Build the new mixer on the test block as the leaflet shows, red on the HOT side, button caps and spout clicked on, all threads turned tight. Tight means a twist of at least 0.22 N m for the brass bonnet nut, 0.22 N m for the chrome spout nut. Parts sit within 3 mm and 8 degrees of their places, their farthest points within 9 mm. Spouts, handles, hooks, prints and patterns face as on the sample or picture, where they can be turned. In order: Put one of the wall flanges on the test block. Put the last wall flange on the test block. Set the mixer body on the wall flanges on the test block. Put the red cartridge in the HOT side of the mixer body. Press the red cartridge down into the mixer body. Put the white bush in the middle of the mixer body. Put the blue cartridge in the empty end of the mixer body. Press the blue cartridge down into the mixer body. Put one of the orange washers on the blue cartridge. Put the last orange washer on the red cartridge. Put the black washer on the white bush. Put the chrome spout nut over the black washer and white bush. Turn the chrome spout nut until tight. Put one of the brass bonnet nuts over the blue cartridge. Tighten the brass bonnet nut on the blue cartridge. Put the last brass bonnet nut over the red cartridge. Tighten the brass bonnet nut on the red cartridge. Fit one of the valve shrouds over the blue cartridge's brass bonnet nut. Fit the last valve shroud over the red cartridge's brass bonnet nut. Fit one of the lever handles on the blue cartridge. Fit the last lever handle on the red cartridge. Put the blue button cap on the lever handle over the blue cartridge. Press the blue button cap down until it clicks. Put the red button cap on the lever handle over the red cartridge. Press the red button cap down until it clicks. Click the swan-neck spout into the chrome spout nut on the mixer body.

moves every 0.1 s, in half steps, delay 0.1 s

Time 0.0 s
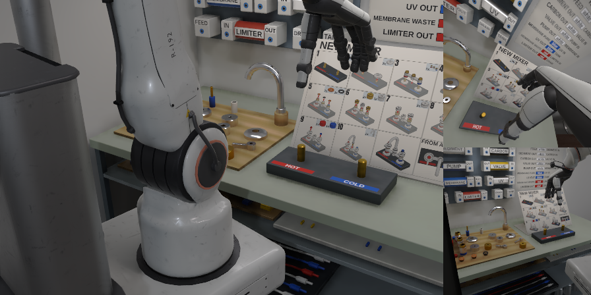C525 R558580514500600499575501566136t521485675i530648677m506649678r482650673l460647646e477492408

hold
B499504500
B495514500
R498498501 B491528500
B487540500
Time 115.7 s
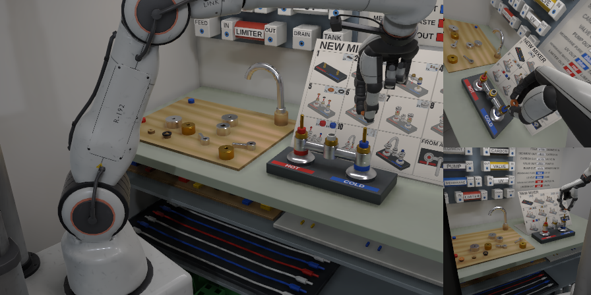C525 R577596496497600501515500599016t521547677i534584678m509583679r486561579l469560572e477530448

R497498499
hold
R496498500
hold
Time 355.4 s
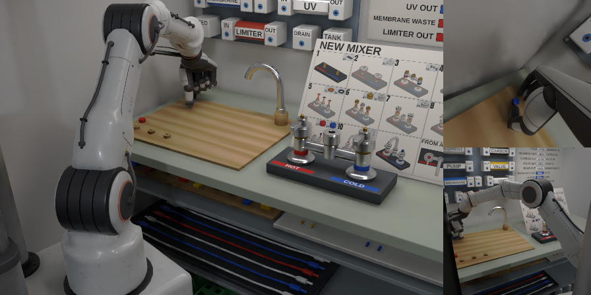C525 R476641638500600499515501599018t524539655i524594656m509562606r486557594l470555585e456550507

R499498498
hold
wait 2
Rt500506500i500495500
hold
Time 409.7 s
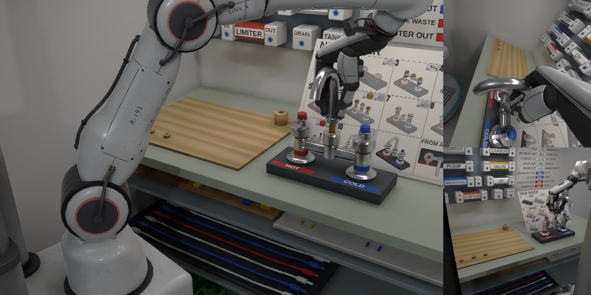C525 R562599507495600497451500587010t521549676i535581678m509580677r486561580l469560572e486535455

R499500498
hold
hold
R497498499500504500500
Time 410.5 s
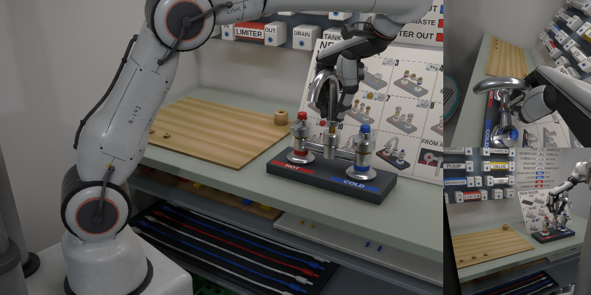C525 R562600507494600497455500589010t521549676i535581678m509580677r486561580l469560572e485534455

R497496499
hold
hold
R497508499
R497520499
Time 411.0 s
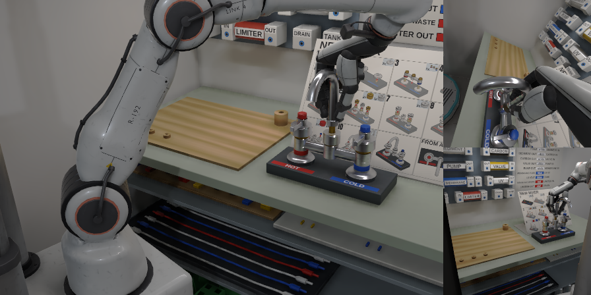C525 R562601507495600497455500589010t522549676i535581678m509580677r486561580l469560572e485534455

R499524498
R499522498
R497520499
R496526497
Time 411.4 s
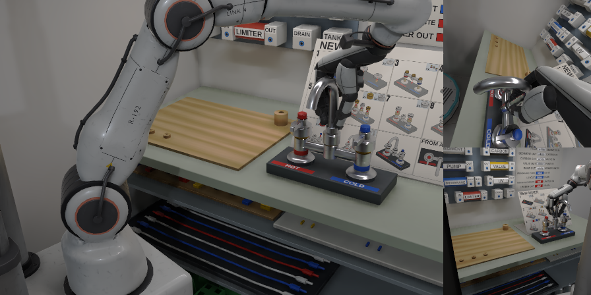C525 R562605507495600498455500589010t521549676i535581678m509580676r486561580l469560572e485534455

R498534496m500497500
R498540496t502519494i497491497m500494498
R500544496498500501500
R500548496
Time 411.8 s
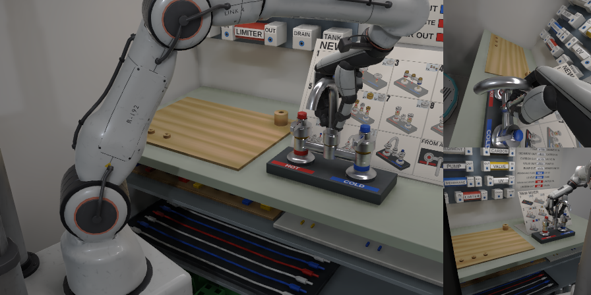C525 R561606508495600499455499589010t521546677i533579677m509578673r486561580l469560572e485534455

R502546495
R502546495
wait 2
R502538495
R502528495
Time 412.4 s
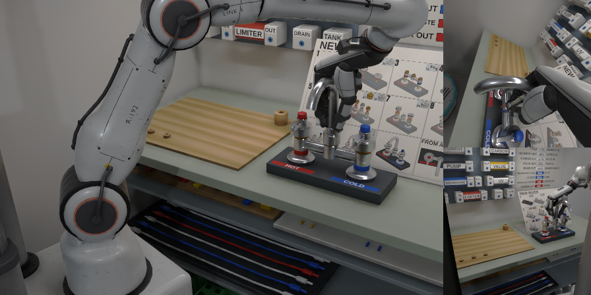C525 R561606508496600499455499589010t521546677i533579677m509578673r486561580l469560572e484534455

R502516495
R502506495
R502500495
R500496496
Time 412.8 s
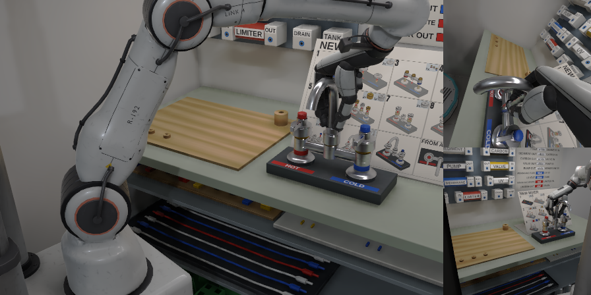C525 R561605508495600498455499589011t521547677i533580678m509578674r486561580l469560572e485534455

R500494496
R499492498
R499492498
hold
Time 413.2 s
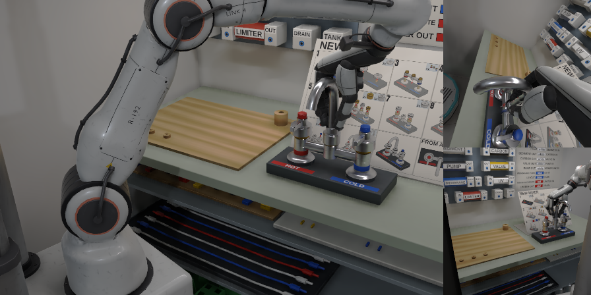C525 R562605507495600498455500589011t521548676i534581679m509579676r486561580l469560572e485534455

hold
Rt501509498i499494498m500496499
Rt500499500i500499500m500499500
Ri500501500m500501500
Rt500499500i500502500m500502500
Rt500499499i499502499m500502499
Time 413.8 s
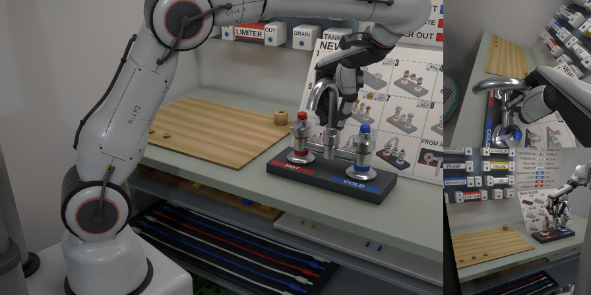C525 R562604507495600498455500589014t521546677i534583679m509580677r486561580l469560572e485534455

R499498498t500501499i500499499m500499499
R497488499t500495500i500505500m500505500r500499501l500499501
R496474497t500490501i500514500m500514501r500497504l501497504
R496448497501500497500t500485500i499519499m500522501r500498504l501496506
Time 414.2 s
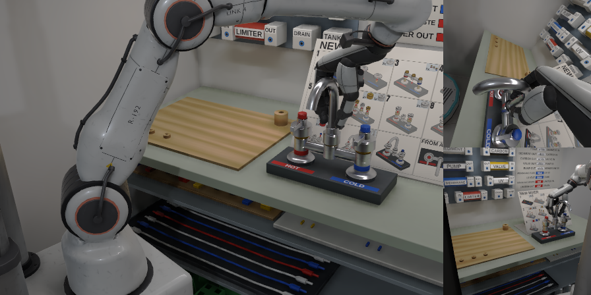C525 R562603507495600498455500589020t521544676i534586678m509584676r486560580l469559573e485534455

R499428498t500483500i500518499m500520501r500498509l501498507
R499414498501500497500t500486500i500513500m500514501
R498410501501500497500t500492500r500500505l501500503
R497418499501500497500r500500503l501500502
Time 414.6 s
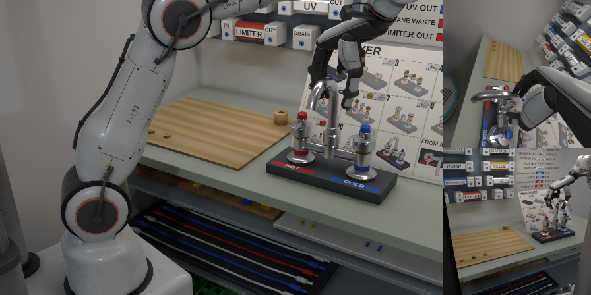C525 R562586507497600499455500589061t521525677i534608678m509607678r486558590l469556581e484534455

R497432499501502497500r500500503l500500502
R499448498500508500500l500500503
R497458499500516500500t500498500i500502500m500502500r500499502
R499470498500526500500t500493500i500508500m500508500
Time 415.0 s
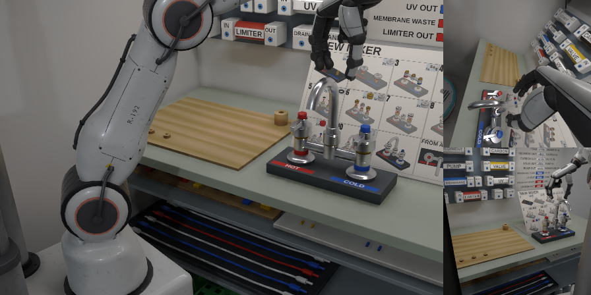C525 R562572507498600499459500591064t521524676i534609678m509609678r486558593l469556584e484534454

R497476499500534500500t500492500m500508500
R497480499499536498500
R497484499501536497500
R497484499501536497500
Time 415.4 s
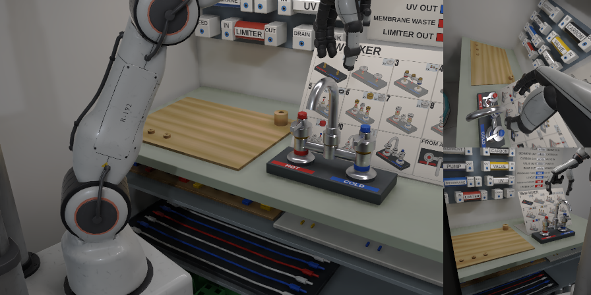C525 R562568507498600499483501599079t521516676i534617678m509617678r486557594l469556584e476530452

R499484498502536499500
R499484498502536499500
R499484498501536497500
R497482499501536497500
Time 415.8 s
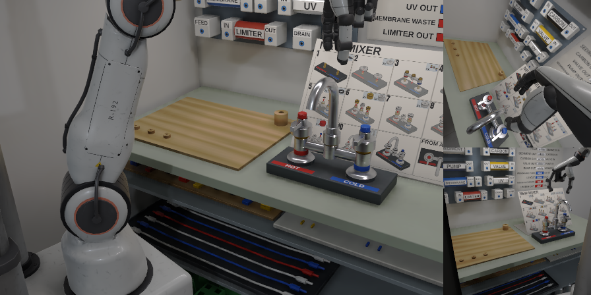C525 R562565507498600499511501599080t521516676i534617678m509617678r486557594l469556584e467526450

R497484499499534498500
R497484499499534498500
R497486499501532497500
R497488499501522497500
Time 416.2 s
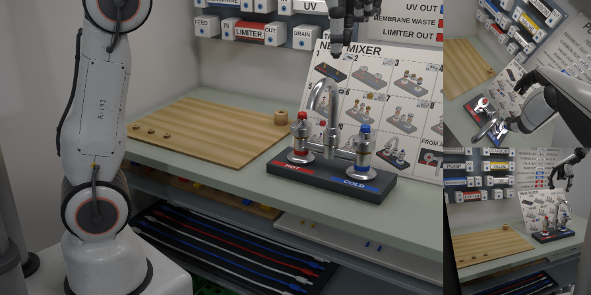C525 R562561507498600499536501593080t521516676i534617678m509617678r486557594l469556584e459524448

R499494498499512498500
R499498498499506498500
hold
hold
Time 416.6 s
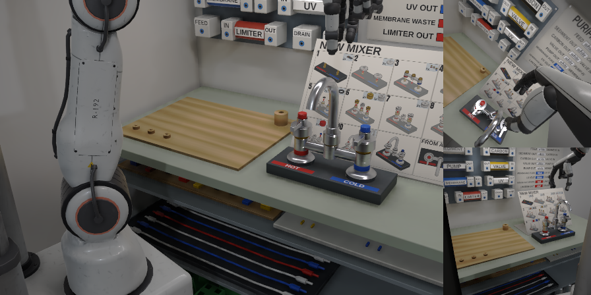C525 R562560507499600499545501589080t521516676i534617678m509617678r486557594l469556584e457524448

R500498500500500500500
hold
hold
hold
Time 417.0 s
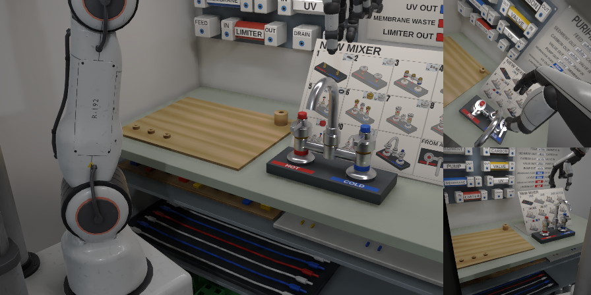C525 R562560507499600499545501589080t521516676i534617678m509617678r486557594l469556584e457524448

hold
hold
hold
hold
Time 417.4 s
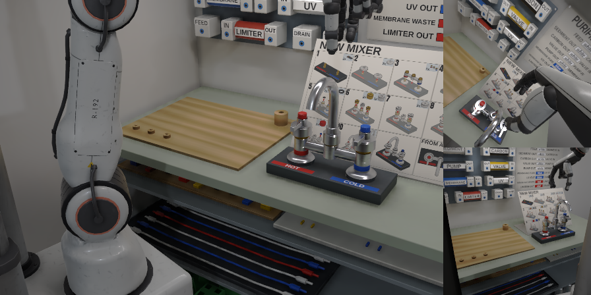C525 R562560507499600499545501589080t521516676i534617678m509617678r486557594l469556584e457524448

hold
hold
hold
hold
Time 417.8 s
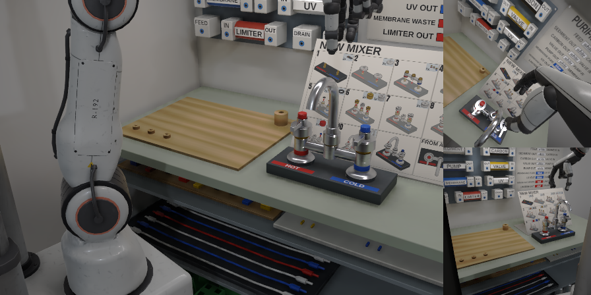C525 R562560507499600499545501589080t521516676i534617678m509617678r486557594l469556584e457524448

done
